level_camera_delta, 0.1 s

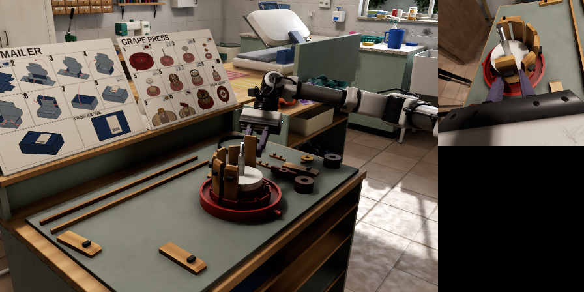R 95 408 979, -30 64 -71, -92 0 39, 31. Base. Camera 1412, 1 37 93, 100 -2 0

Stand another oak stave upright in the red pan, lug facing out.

R499509500500500500469 B500500500
